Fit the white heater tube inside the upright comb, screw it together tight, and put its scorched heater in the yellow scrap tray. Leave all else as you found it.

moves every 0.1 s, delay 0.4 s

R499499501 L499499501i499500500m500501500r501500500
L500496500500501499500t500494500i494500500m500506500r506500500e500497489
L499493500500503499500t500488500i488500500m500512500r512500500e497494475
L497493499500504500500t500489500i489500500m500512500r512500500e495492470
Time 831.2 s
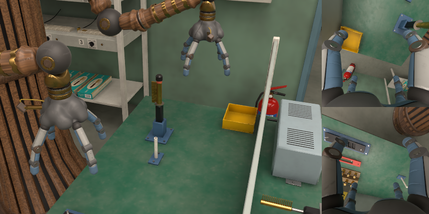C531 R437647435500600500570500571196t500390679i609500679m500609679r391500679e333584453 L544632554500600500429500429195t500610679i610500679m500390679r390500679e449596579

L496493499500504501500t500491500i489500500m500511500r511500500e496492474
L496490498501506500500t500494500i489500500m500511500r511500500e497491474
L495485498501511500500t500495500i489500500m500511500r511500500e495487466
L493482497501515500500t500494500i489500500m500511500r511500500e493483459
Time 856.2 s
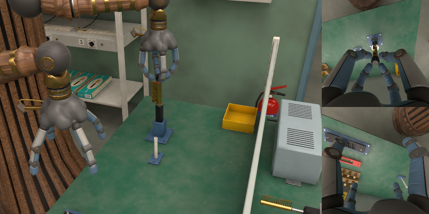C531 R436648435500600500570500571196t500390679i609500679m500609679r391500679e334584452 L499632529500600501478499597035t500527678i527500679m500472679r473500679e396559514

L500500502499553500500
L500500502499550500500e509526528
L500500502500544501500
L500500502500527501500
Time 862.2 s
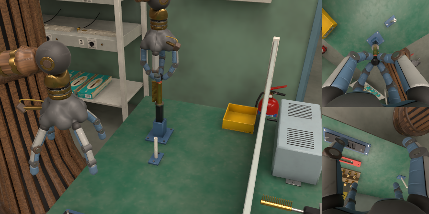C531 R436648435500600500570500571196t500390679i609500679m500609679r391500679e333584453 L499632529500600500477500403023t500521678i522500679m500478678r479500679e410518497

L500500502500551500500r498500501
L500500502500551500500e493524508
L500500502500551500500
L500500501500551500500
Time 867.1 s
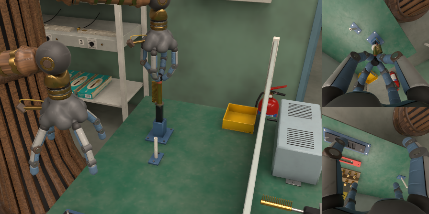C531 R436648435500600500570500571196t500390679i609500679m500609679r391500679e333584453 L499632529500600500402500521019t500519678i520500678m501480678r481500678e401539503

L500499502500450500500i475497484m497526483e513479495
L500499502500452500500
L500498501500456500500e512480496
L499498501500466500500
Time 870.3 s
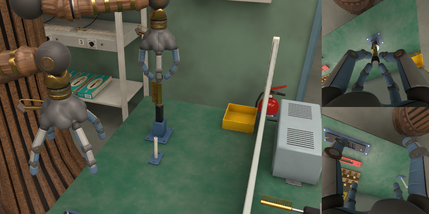C531 R436647435500600500570500571196t500390679i609500679m500609679r391500679e334584453 L499632529500600500510500599034t500527679i527500679m500473679r473500678e395563517

L500500501499547501500e509524526
L500500502499535501500
L500500502499516500500
hold
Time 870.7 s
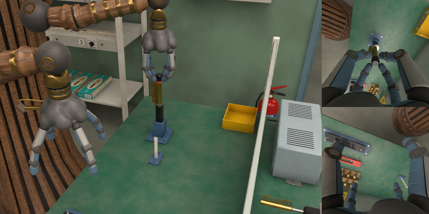C531 R436648435500600500570500571196t500390679i609500679m500609679r391500679e334584452 L499632529500600501573499569034t500527679i527500679m500473679r473500678e396577529

hold
hold
hold
hold
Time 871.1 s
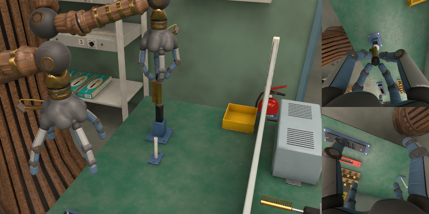C531 R436647435500600500570500571196t500390679i609500679m500609679r391500679e334584452 L499632529500600500599500514034t500527679i527500679m500473679r473500678e398585538

hold
hold
Rt500505500i495500500m500495500r505500500 L500500501500499500500t500495500i495500500m500505500r504500501
Rt500511500i489500500m500489500r511500500 L500500501500498500500
Rt500511500i489500500m500489500r511500500 L499500501500497500500t500495500i494500500m500506500r505500500
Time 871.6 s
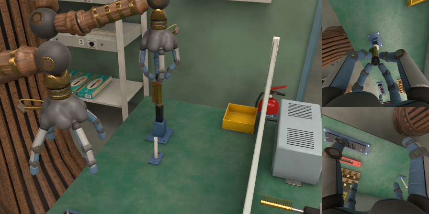C531 R436647435500600500570500571196t500390679i609500679m500609679r391500679e334584452 L499632529500600500599500515034t500527679i527500679m500473679r473500678e398585538

Rt500509500i489500500m500489500r511500500 L499500502500495500500t500495500i494500500m500506500r506500500
Rt500506500i489500500m500489500r511500500 L500500502500493500500t500495500i494500500m500506500r506500500
Rt500505500i489500500m500489500r511500500 L500499501500490500500t500500499i499500500m500501500r506500500e501492490
Rt500505500i489500500m500489500r511500500 L500500501500478500500t500493496i489500494m500512493r510501494
Rt500507500i489500500m500489500r511500500 L500501501500464500500t500486492i479500487m500522487r520501488e497478476
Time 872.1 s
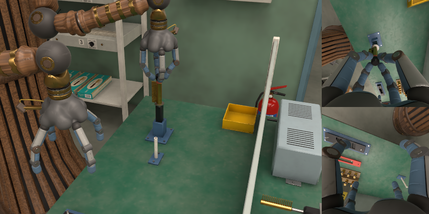C531 R436648435500600500570500571179t500400679i599500679m500599679r401500679e334584452 L499632529500600500598500518025t500522679i523500679m500477679r476500679e398585538

Rt500508500i489500500m500489500r511500500 L500500501500454500500t500480489i471499481m499529482r527501482
Rt500509500i489500500m500489500r511500500 L499499501500449500500r526500483e498468470
Rt500509500i489500500m500489500r511500500 L499499501500447500500i473500483
Rt500509500i489500500m500489500r511500500 L500498501500446500500m502527482e502466472
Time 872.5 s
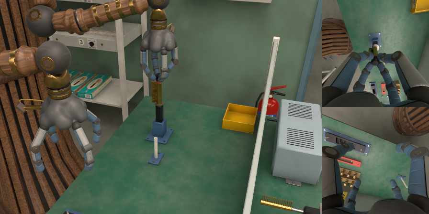C531 R436647435500600500570500571161t500407679i588500679m500588679r412500679e334584452 L499632529500600500595500531023t500521679i521500680m500479680r479499680e397582534

Rt500509500i488500500m500488500r512500500 L500498502501446500500i474502483r526498483
Rt500509500i488500500m500488500r512500500 L500499501501446500500e506467476
Rt500509500i488500500m500488500r512500500 L500498501500446500500
Rt500511500i487500500m500487500r513500500 L500498501500446500500e508467480
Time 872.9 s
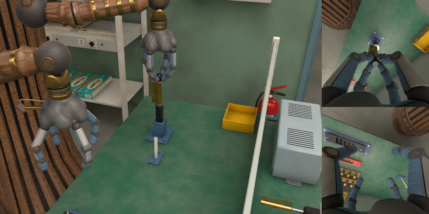C531 R436647435500600500570500571135t500419679i573500679m500573679r427500679e334584453 L499633529500600499543501590019t500519678i518499678m499481679r480501679e395569522

Rt500512500i487500500m500487500r513500500 L500499502500447500500
Rt500512500i487500500m500487500r513500500 L500499502500448500500e510470484
Rt500513500i487500500m500487500r513500500 L500498502500449500500
Rt500513499i487500499m500487499r513500499 L500498501500449500500
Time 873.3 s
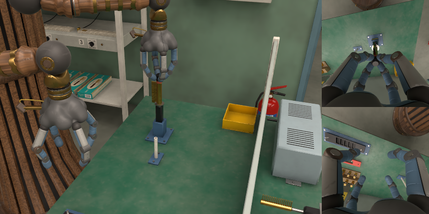C531 R436648435500600500570500571110t500430679i559500679m500559679r441500679e334584453 L499633529500600500464500593018t500519678i519500678m499481678r480501678e397554511

Rt500513499i487500499m500487499r513500499 L500499501500449500500e511472489
Rt500513500i487500500m500487500r513500500 L500499501500448500500m502526483
Rt500512500i495500500m500495500r505500500 L500498502500448500500
Rt500512500i495500500m500495500r505500500 L500498502500449500500e513477493
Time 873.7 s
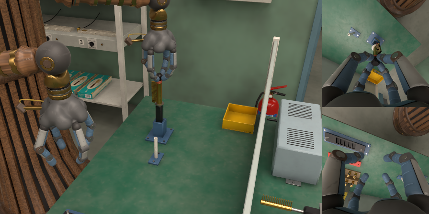C531 R436648435500600500570500571083t500443679i546500679m500546679r454500679e333584453 L499633529500600500412500548018t500519678i519500678m499481678r480501678e400541504

Rt500506500i498500499m500498499r502500499 L499499502500450500500
Rt500504498i489500496m500489496r511500496 L499499501500450500500i474502483r526497483e513475494
Rt500503500i499500500m500499500r501500500 L500499502500454500500
Rt500504498i496500498m500496498r504500498 L500499502500461500500
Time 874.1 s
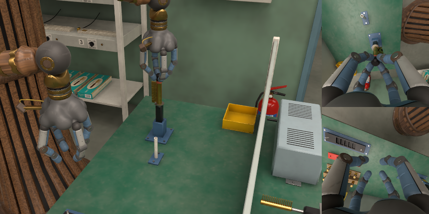C531 R436648435500600500570500571049t500462679i530500679m500530679r470500679e333584453 L499633529500600500407500463018t500519678i519500678m499481678r480500678e404530500

Rt500510496i489500494m500489494r511500494 L500498502500470500500
Rt500502501i503500501m500503501r497500501 L500497501500481500500
Rt500501500i498500500m500498500r502500500 L500496501500492500500
Rt500495503i509500505m500509505r491500505 L499496502500501500500
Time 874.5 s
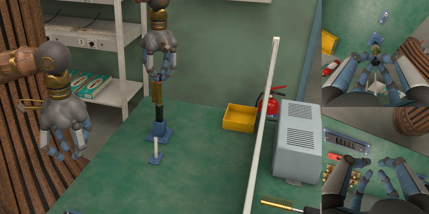C531 R436647435500600500570500571035t500469678i524500677m500524677r476500677e333584453 L499633528500600500456500410018t500519678i519500678m500481678r480500678e409519498

Rt500498501 L499496502500504500500t500482489i474503484m503526484
L500497502500503500500
hold
hold
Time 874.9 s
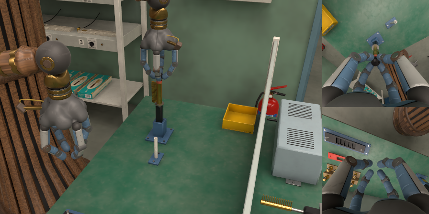C531 R436647435500600500570500571027t500475677i521500676m500521676r479500676e333584453 L499632529500600500485500401018t500519678i519500678m500481678r480500678e411516497

L500500501
hold
hold
R499498503
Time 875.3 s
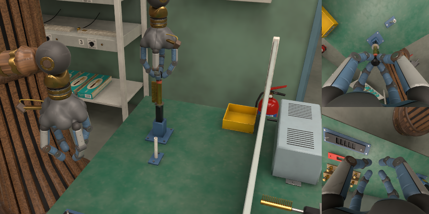C531 R436647435500600500570500571035t500472678i527500679m500527679r473500679e333584453 L499630529500600500482500402018t500519678i519500678m500481678r481500678e410516497

hold
hold
hold
hold
Le495513502
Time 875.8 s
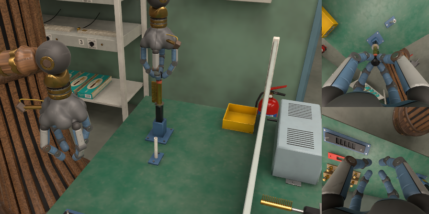C531 R436647435500600500570500571036t500472679i527500679m500527679r473500679e333584453 L499631528500600500482500402018t500519678i519500678m500481678r481500678e410516497

Le489527505
Le488529506
Le490528507
L500500502e491528508
Le492528509
Le493527509
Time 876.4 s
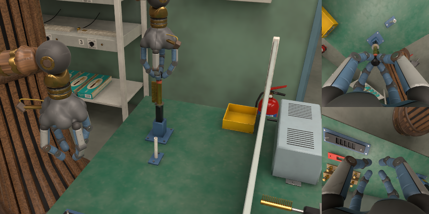C531 R436647435500600500570500571036t500472679i527500679m500527679r473500679e333584453 L499631529500600500482500402018t500519678i519500678m500481678r481500678e407521498

Le493527510
Le494527511
R501495503 L500497502500503500500e496523510
R503487506 L500493502500511500500e498514507
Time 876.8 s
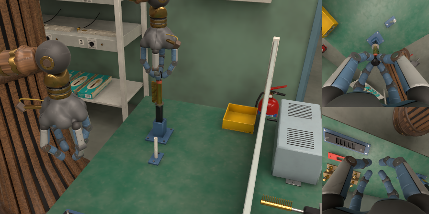C531 R436647435500600500570500571036t500472679i527500679m500527679r473500679e333584453 L499630529500600500482500402018t500519678i519500678m500481678r481500678e402533501

R509477515500501500500 L500487502499518500500
R518471528500503500500 L501481502499521500500m500526484r524499485
R526470540500505500500 L505484506500520500500
R531473547500505500500 L514495514500516500500
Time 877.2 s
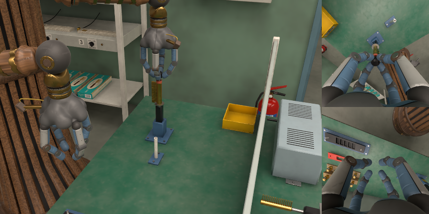C531 R436647435500600500570500571036t500472679i527500679m500527679r473500679e333584453 L499630529500600500480500402018t500519678i519500678m500481678r481500678e399544506

R533477551500505500500 L522509522500517501500
R534481552500506500500e540492507 L528523526500526501500i473500483m499526484r523500486
R535483552500506500500 L531534530500535500500
R534485552500506500500 L532540531499540500500
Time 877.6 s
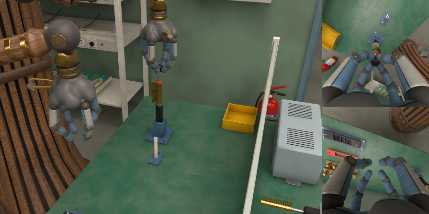C531 R443636446500600500573500568036t500472679i527500679m500527679r473500679e341582453 L500623529501600500453500412018t500519678i519501679m502481678r482499677e398547507

R533486553500506500500 L531544530499542499500
R534488553500506500500 L529548529499543499500e529540538
R534490553501506499500 L527549527499543499500
R534492553501505499500 L526551524499543499500
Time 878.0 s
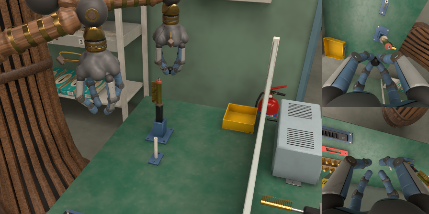C531 R458627468500600500579500561036t500472679i527500679m500527679r473500679e357580457 L511632539500600501423500436018t500519678i519501678m501481678r481499677e410559514

R533493552500505499500e541483523 L523553522499543499500
R534495552500506499500e540481526 L521555520499543499500
R534497552500506499500e539482530 L517555517499541498500
R533501552501505499500e537483534 L512553512499536498500t501482489i473500483m499526484r523501486
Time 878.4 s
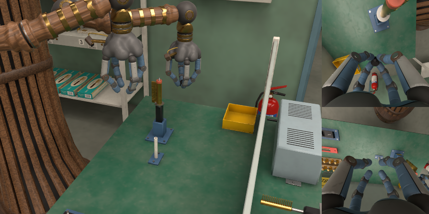C531 R474622491499600500585501553036t500472679i527500679m500527679r473500679e376575465 L525653552499600501400499495018t500519678i519501678m501481678r481499677e423577531

R528507544501504499500e530485532 L506546507499526498500
R520514531500503498500 L502535502499514498500
R511522517 L500524498499505498500e508504513
R502529506 L499515497e506504512
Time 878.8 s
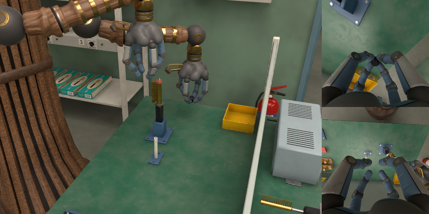C531 R489620514499600499589501546036t500472679i527500679m500527679r473500679e394568477 L534677561499600501417498556018t500519678i519501678m501481678r481499677e432589550

R498530500 L498509499e505503509
R497524498
R498514498 L499500501
L499500501500500500500
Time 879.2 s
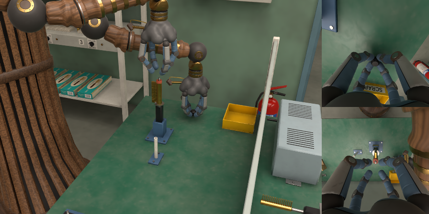C531 R499625529499600499591501542036t500472678i527500679m500527679r473500679e403564489 L537693563499600500434499575018t500519678i519501678m501481678r481499677e436592558

hold
hold
hold
hold
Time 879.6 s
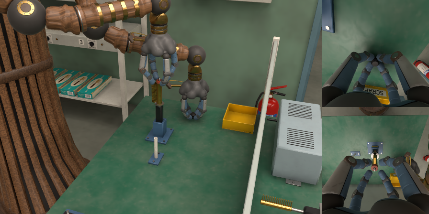C531 R499636529500600500591500542036t500472678i527500679m500527679r473500679e402566491 L536696562500600500434500575018t500519678i519501678m501481678r481499678e436593561

hold
R498500499 Lt501482489i473499482m499526484r523501486
R497500498
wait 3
Rt500504501i495500500m500495500r505500500 L499499501500499500500t501489494i483500491m499516491r514501492
